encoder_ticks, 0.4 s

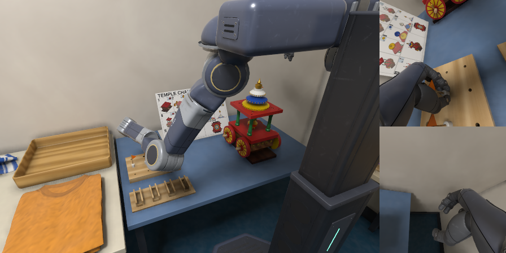R joints 73 94 -70 94 67 -85 48, 513 -420 402, -1 0 -100, 87 -50 -1, 42, tips 15 18 124, 23 76 125, 6 75 125, -10 40 66, -21 39 60. L joints 62 35 -55 57 66 -81 -95, 454 333 5, 0 0 -100, -34 94 0, 5, tips 15 -34 124, 24 -54 125, 6 -56 125, -10 -40 63, -21 -40 56. Torso joints 658. Base. Camera -343 458 625, 82 -30 -49, -35 -94 -2
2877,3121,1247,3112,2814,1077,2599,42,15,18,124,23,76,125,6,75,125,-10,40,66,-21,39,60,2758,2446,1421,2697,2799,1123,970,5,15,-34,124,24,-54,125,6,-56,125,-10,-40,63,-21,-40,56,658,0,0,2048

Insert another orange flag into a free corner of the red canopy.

2877,3121,1247,3112,2814,1077,2599,42,15,19,124,23,76,125,6,75,125,-10,40,65,-21,39,60,2801,2414,1385,2878,2772,1068,1103,0,16,-47,120,22,-47,123,6,-48,122,-10,-41,59,-21,-40,53,658,0,0,2048
